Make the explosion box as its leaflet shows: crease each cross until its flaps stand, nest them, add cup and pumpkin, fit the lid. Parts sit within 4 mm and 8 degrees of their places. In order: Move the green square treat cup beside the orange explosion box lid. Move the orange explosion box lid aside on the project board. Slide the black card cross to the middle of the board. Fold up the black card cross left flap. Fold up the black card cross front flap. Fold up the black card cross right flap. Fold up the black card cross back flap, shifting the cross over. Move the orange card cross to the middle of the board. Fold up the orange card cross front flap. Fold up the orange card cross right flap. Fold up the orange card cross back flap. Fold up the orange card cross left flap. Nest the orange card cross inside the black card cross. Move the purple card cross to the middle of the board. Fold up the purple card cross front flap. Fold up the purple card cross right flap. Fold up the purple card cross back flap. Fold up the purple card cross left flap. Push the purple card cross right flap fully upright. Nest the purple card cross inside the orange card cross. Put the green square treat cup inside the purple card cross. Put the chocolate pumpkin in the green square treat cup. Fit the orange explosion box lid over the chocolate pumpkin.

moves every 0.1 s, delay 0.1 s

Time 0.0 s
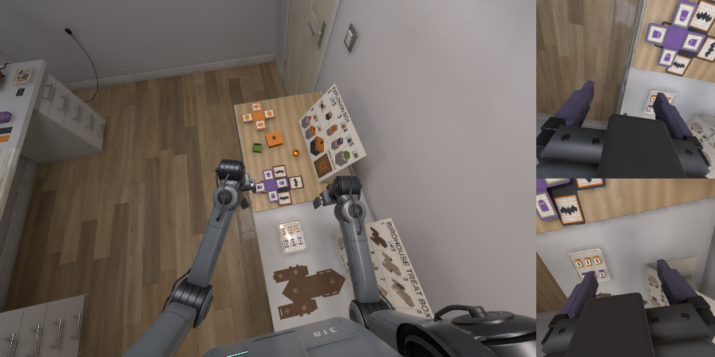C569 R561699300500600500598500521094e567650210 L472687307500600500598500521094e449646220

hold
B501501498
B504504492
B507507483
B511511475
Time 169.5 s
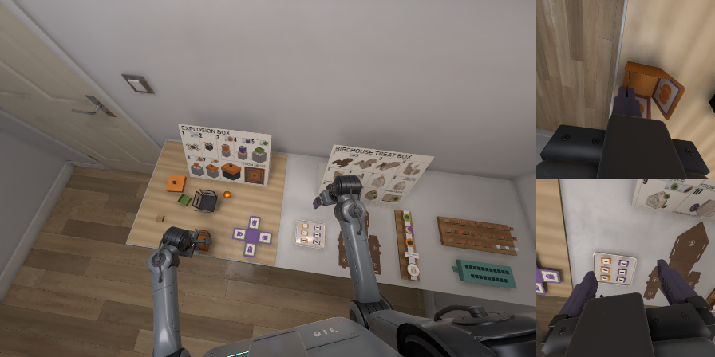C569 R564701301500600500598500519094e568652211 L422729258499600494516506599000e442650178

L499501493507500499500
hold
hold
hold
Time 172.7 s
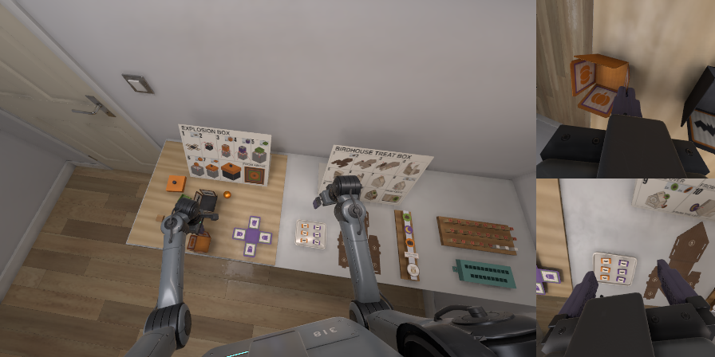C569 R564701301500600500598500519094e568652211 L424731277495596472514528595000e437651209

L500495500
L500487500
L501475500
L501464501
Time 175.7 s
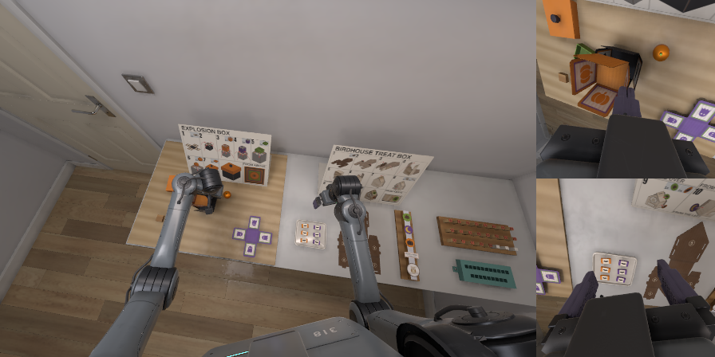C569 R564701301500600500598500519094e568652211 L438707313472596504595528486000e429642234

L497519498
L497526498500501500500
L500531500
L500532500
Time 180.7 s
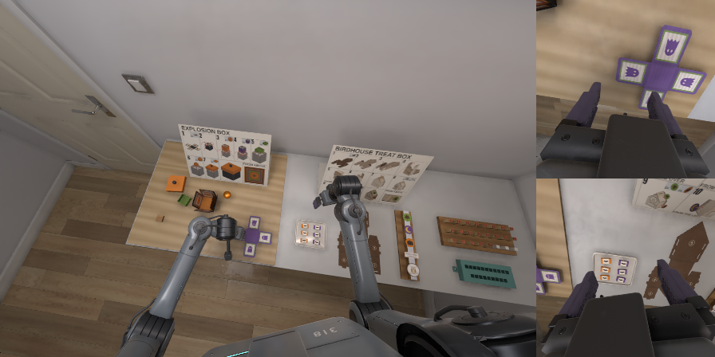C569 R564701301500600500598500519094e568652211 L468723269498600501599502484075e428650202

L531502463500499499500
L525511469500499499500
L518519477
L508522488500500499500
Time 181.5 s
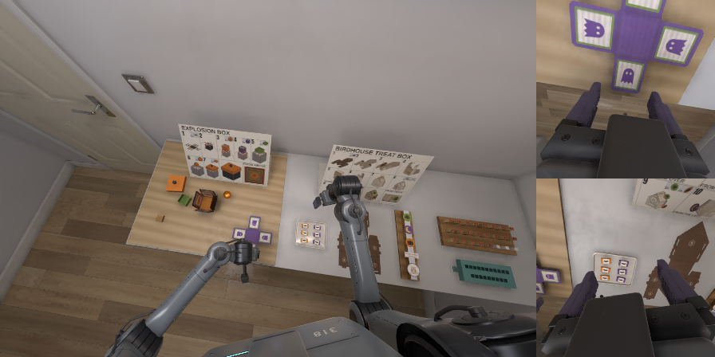C569 R564701301500600500598500519094e568652211 L479733254500600500599500485075e420648200

hold
L500506501
L501513502
L501517502
L501520501499500499500e500499513
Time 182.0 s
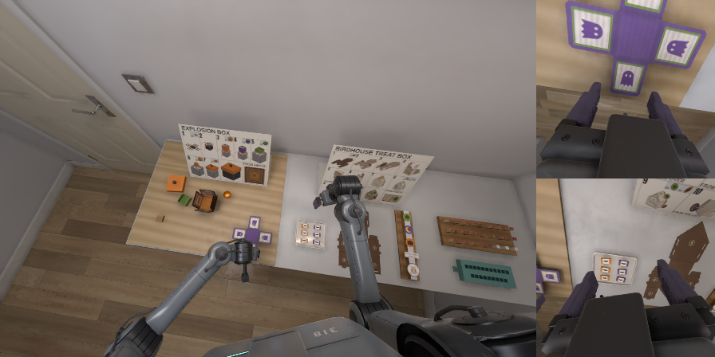C569 R564701301500600500598500519094e568652211 L479737254500600500599500485075e420648202

L500518500
L500514501
L500508500
hold
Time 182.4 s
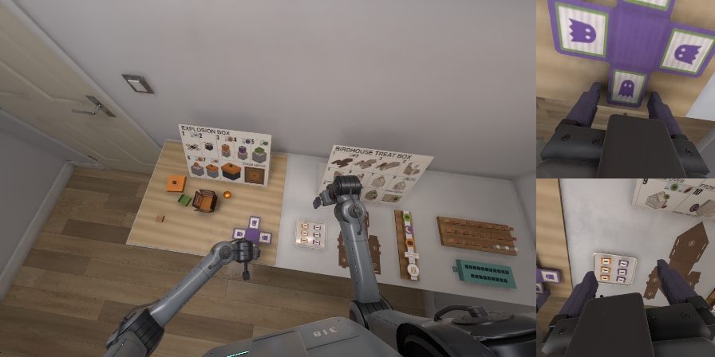C569 R564701301500600500598500519094e568652211 L480744255501600499599499485075e420648206

hold
hold
L500500499500500500475
hold
L500500500
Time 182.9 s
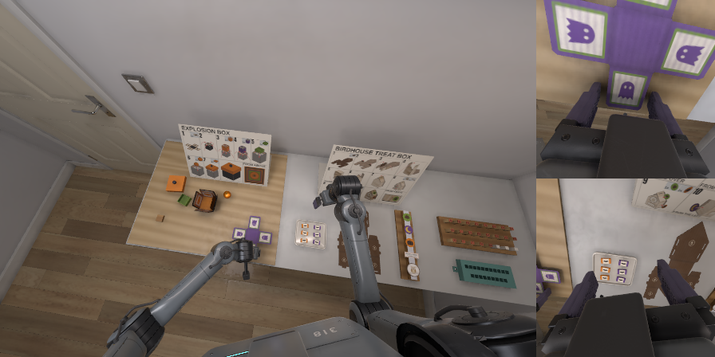C569 R564701301500600500598500519094e568652211 L480744255501600500599499485075e420648206

hold
hold
hold
hold
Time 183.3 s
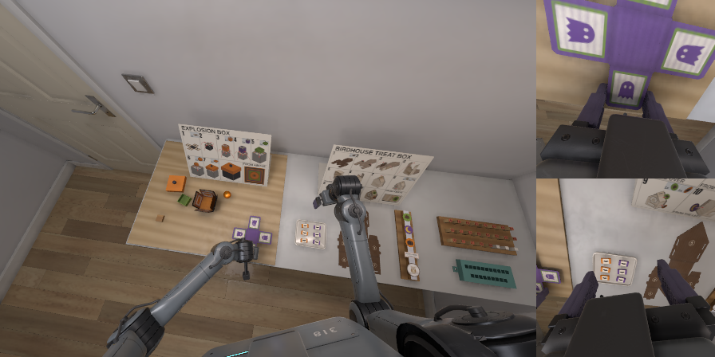C569 R564701301500600500598500519094e568652211 L480744255501600499599499485055e420648206

hold
L500498500500500500494
L499490500
L496482498
L483480493
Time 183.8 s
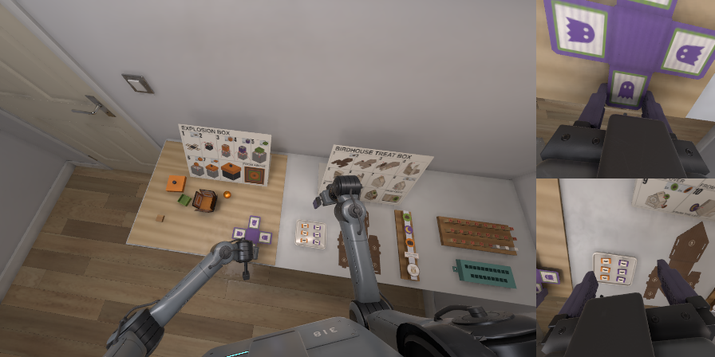C569 R564701301500600500598500519094e568652211 L479741255501600500599499485055e419647204

L468483487
L456491483500500501500
L450498482e463482482
L448500485e462478486
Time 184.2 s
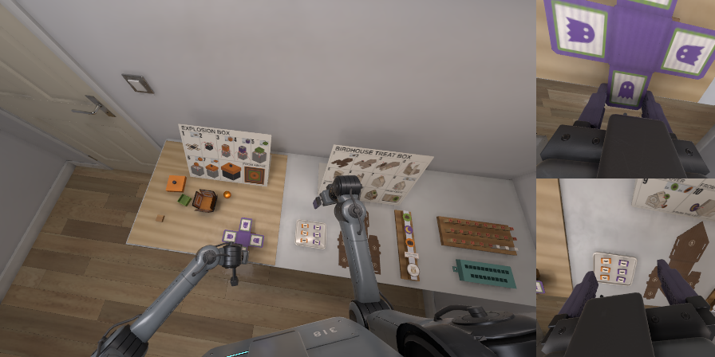C569 R563701301500600500598500519094e568652211 L464735249500600500599500485055e406642195

L447500488
L447500492
L446501496
L446501499
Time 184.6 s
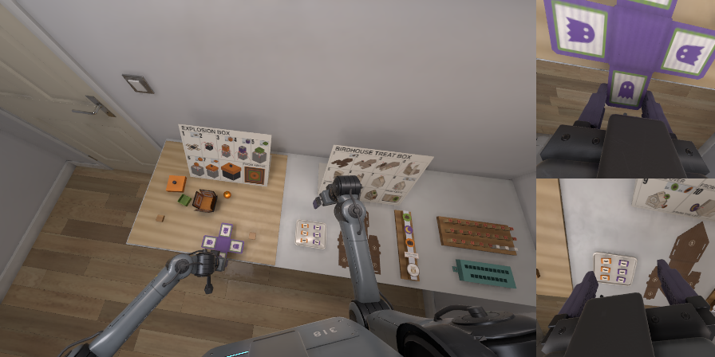C569 R564701301500600500598500519094e568652211 L444735245500600500599500485055e395635191

L449502500
L461509500
L475516501
L489519501
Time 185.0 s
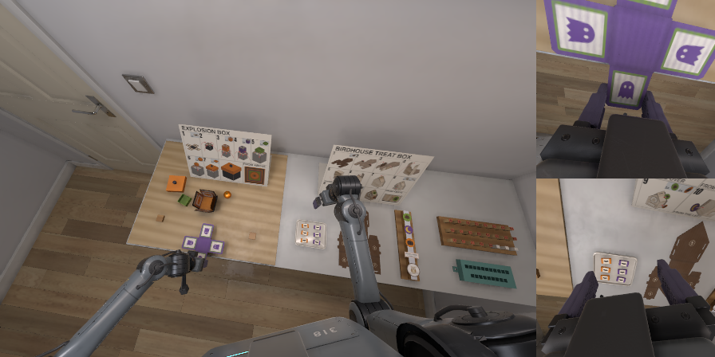C569 R563701301500600500598500519094e568652211 L421738245500600500599500485055e387628189

L497518500
L499517499
L500516500
L501510500
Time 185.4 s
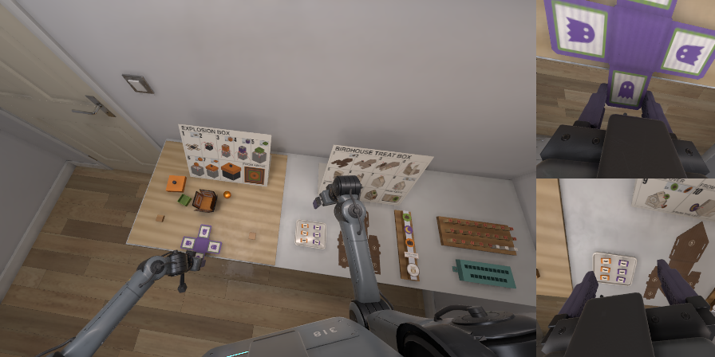C569 R564701301500600500598500519094e568652211 L419745245500600500599500485055e389630190

L500503500
hold
L500500500500501500500
hold
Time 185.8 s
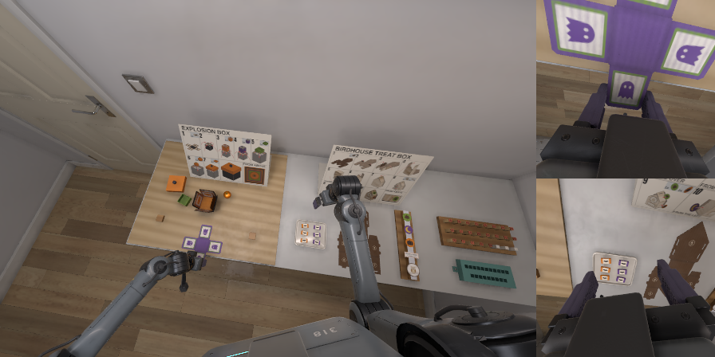C569 R564701301500600500598500519094e568652211 L419748245500600500599500485055e390631191

hold
L500500500500500500520
hold
hold
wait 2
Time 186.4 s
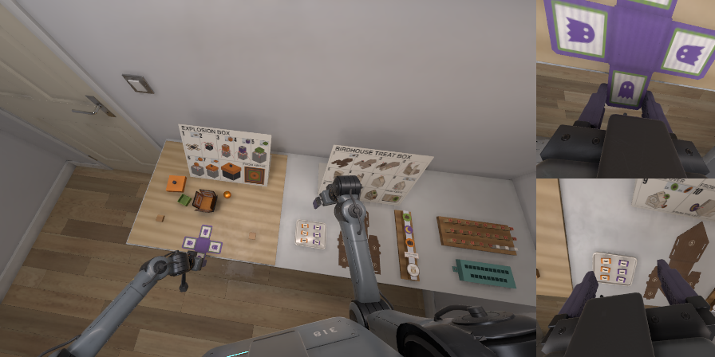C569 R564701301500600500598500519094e568652211 L419748245500600500599500484058e390631191

hold
L500499500
L500492500
L500484500
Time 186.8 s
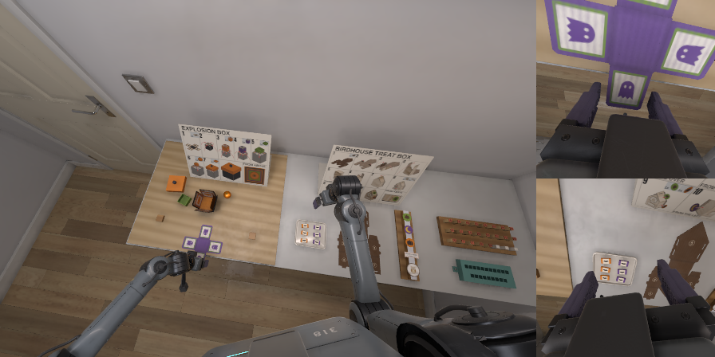C569 R564701301500600500598500519094e568652211 L419748245500600500599500484075e390631191

L499476500e487488497
L500471499
L500473500
L500481500
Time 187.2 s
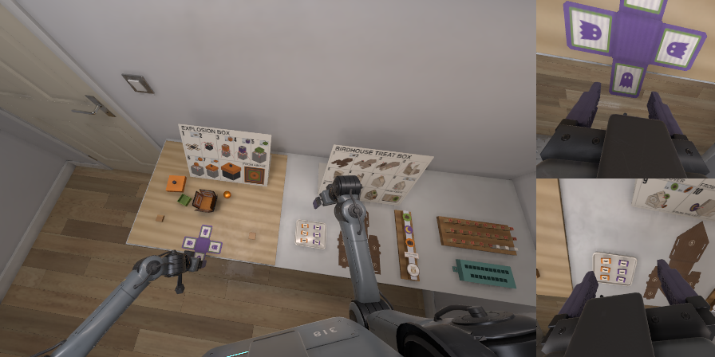C569 R563701301500600500598500519094e568652211 L419737245500600500599500484075e385626189

L501490500
hold
L500500500
hold
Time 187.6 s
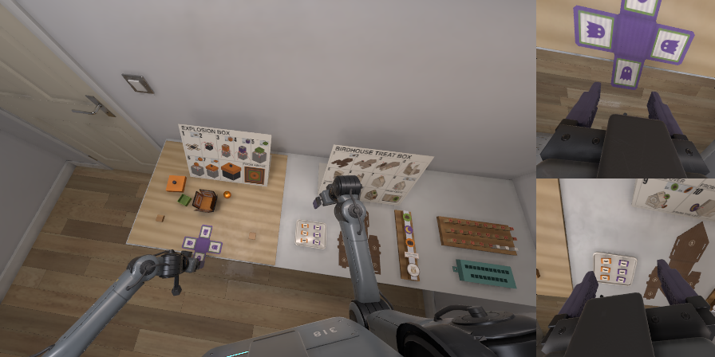C569 R564701301500600500598500519094e568652211 L420732245500600500599500484075e383624189

hold
L504501501501498499500
L512501503502495496500
L523502506503492492500e510509492
L532502509504488488500e516514486
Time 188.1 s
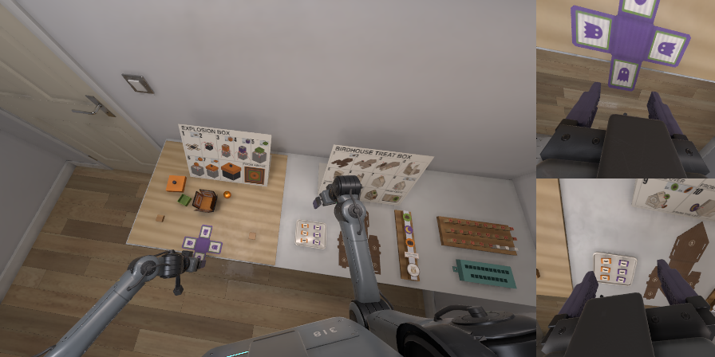C569 R564701301500600500598500519094e568652211 L423732246504600502599496489075e385626187

L540502511505483484500e521516481
L541499514506478482500e526516476
L537497515507473481500e531516470
L528496514507470480500e534513465
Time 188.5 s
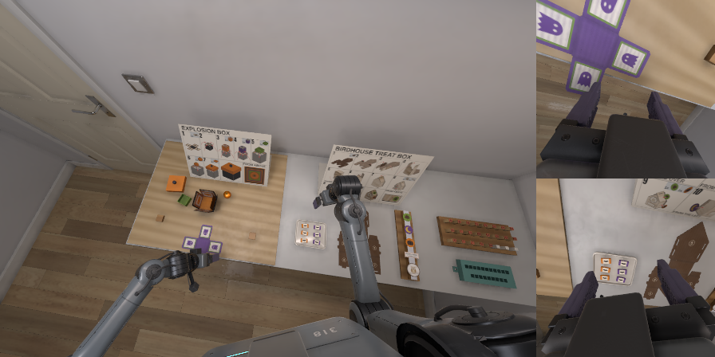C569 R564701301500600500598500519094e568652211 L438733250523596512596475511075e393631180

L516495510507468481500e537510461
L501495505506465483500e540505458
L486497497506464485500e541500457
L473499488505465489500e540495458
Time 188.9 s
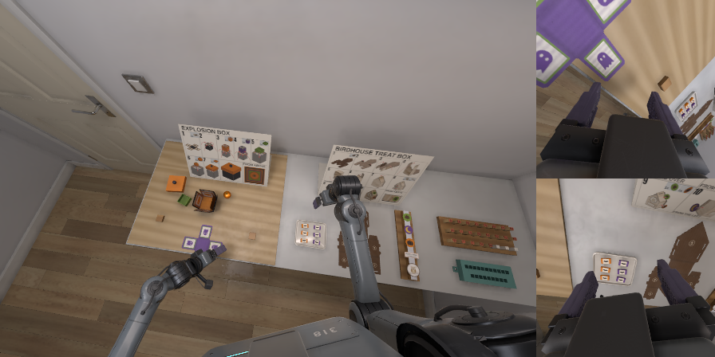C569 R564701301500600500598500519094e568652211 L445731255538585536569448550075e409636164

L463500479504467492500e539491461
L459501472504470495500e536488466
L460501468503474498500e531486471
L465500468502479500500e525487477
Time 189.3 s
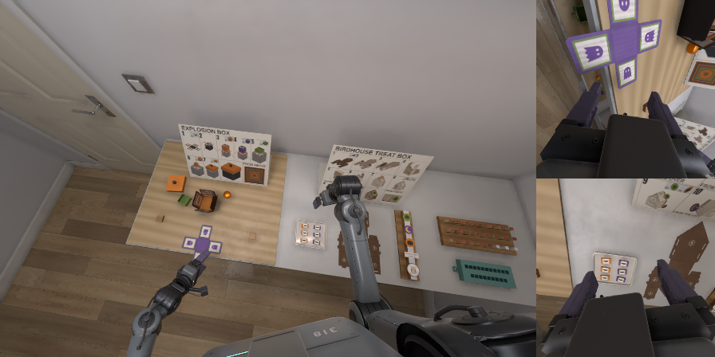C569 R564701301500600500598500519094e568652211 L431730247525578558530437571075e425632147

L472499474501485500500e519490484
L483500483500491500500
L493500493500496501500
hold
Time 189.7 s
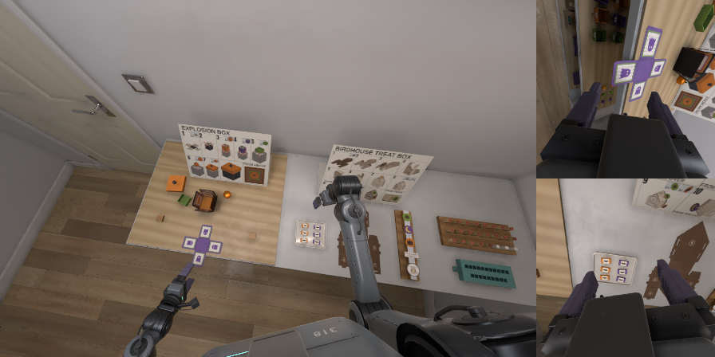C569 R563701301500600500598500519094e568652211 L418731235511577563512436576075e433627139

L500500500500500500500
hold
L500500500500500500460
L501505500504500500460
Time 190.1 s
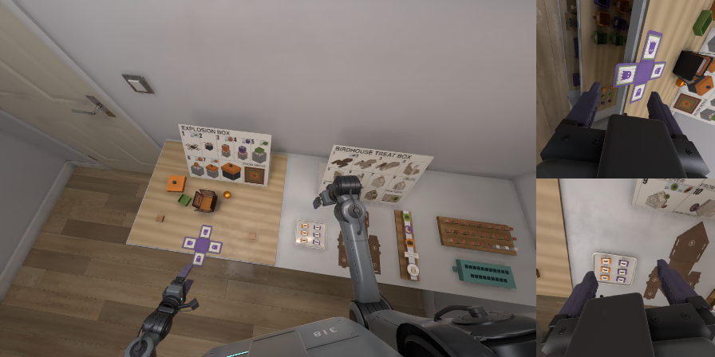C569 R564701301500600500598500519094e568652211 L418731235510577563512436576075e434627139

L501513501508500499460
L501524501514500497460
L501531502520500497469
L501529505519500497500
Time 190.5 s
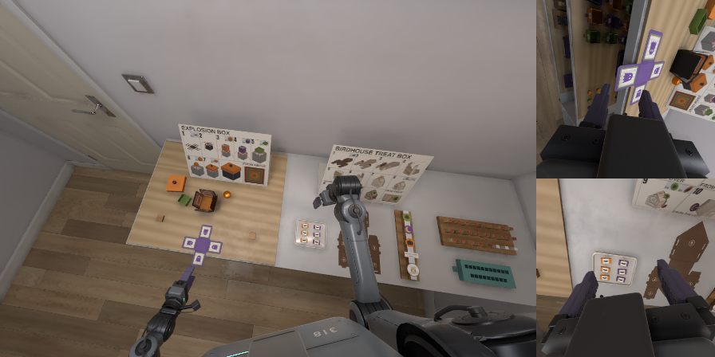C569 R563701301500600500598500519094e568652211 L418738235512565575510424564035e433634146

L502522511514500498500
L501513516508500499500
L502506517
L502502511
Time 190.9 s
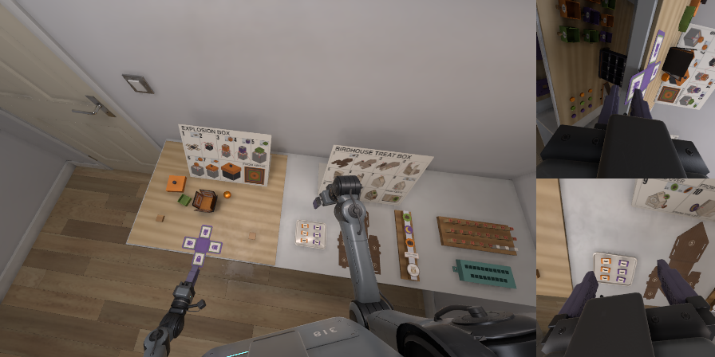C569 R564701302500600500598500519094e568652211 L419746239514550586508413549022e431640156

L501500504
L500500500
hold
L500500500500500500478
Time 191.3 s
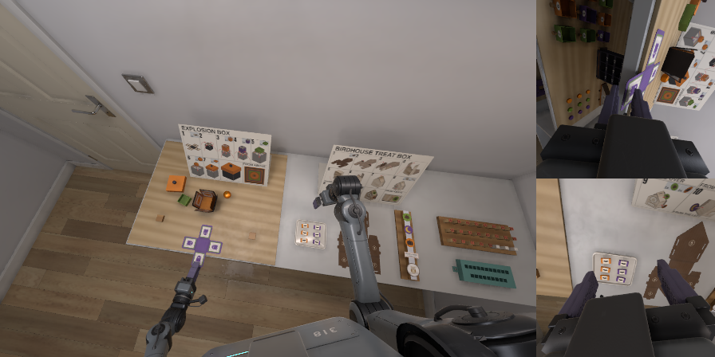C569 R564701301500600500598500519094e568652211 L419747242514550585508413549022e431641158

hold
hold
hold
hold
hold
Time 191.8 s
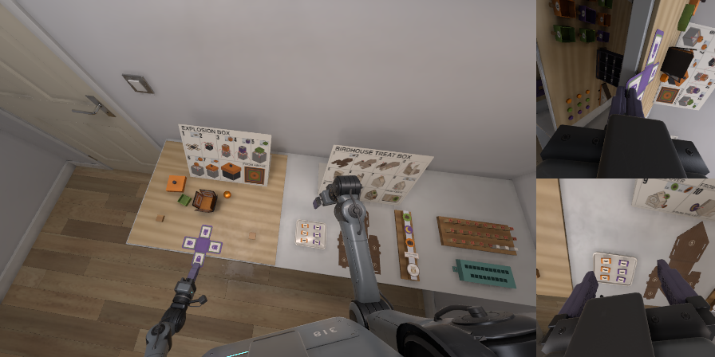C569 R563701301500600500598500519094e568652211 L419746242514549586508413549006e431641158

L500502500
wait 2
L500495501495500501506
L501488502491500501500
L501484504490500502500
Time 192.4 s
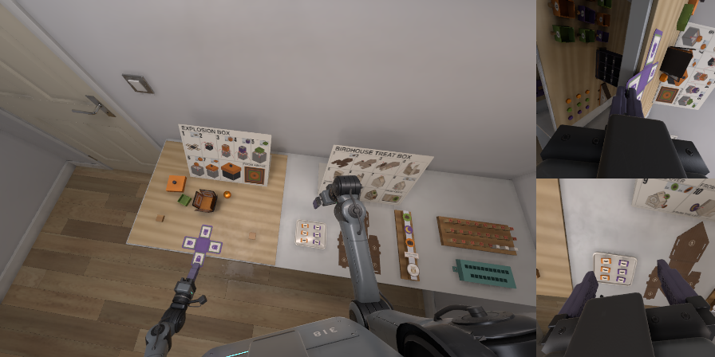C569 R564701301500600500598500519094e568652211 L419745243514551585508414550005e432640156

L502483506489500502506
L502484509486500502506
L501486510483500502500
L501489510480501503506
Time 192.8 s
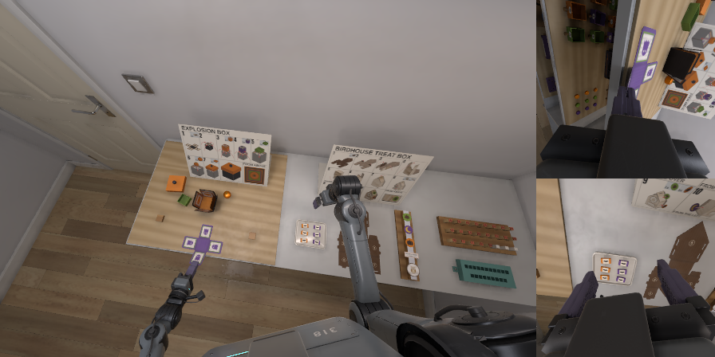C569 R564701301500600500598500519094e568652211 L420737246512567573511426567001e435635148

L501492510476501504490
L502493511474500504500
L502494511474500504500
L502496511474500504500
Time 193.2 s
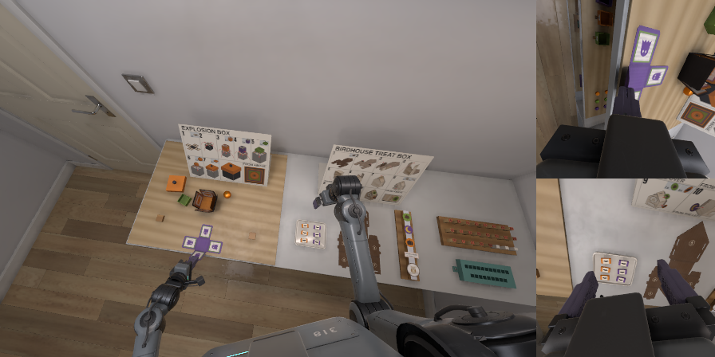C569 R563701301500600500598500519094e568652211 L420734250508587549514451586000e433637150

L502497512474500504500
L502498512474500504500
L502499512473500504500
L502501513473500504500
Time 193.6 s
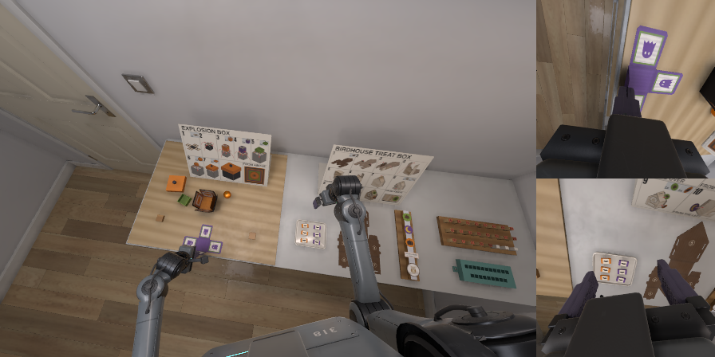C569 R564701301500600500598500519094e568652211 L421732254501599512516488598000e432645167

L503502514474500504500
L503503512474500503500
L503504512476500503500
L504508515485500502500
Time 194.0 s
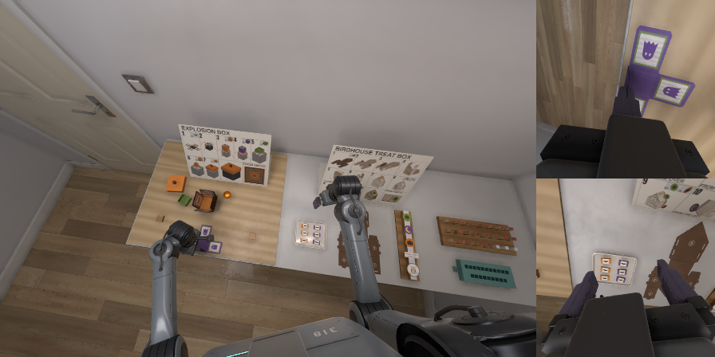C569 R564701301500600500598500519094e568652211 L422732260495596473515527595000e438652194

L504512517494501500500
L504516516
L504520515501500500500
L503522511
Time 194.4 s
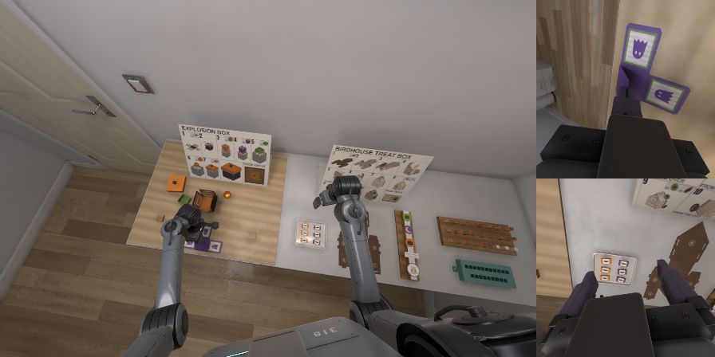C569 R563701302500600500598500519094e568652211 L423736267493591459515542590003e435650210

L502521507502500499497
L502514502502500499497
L501507499
L501504498501500499497
